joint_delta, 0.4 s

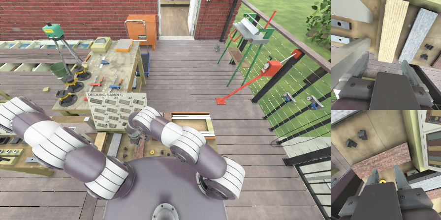R joints -56 65 16 72 -1 27 -21, 322 193 91, 1 0 -100, 98 -22 1, 46. L joints 59 50 14 106 1 10 -58, 248 505 143, 0 0 -100, 2 -100 0, 94. Torso joints 901. Base. Head 0 55. Camera 14 4 926, 57 0 -82, 0 -100 0

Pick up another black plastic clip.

R419639409310508637619500 B500500500 E500500
